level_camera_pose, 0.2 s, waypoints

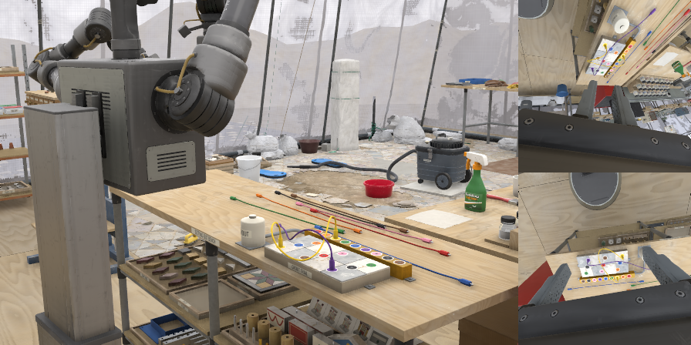R -109 105 1576, 0 100 0, -63 0 77, 110. L -290 155 1860, 59 80 -12, 62 -34 71, 24. Base. Camera 659, 0 21 98, 100 2 0
R473526644500600500437500577110 L428539715559580488562466571024 B500500500

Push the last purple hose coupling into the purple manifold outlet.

B500500569
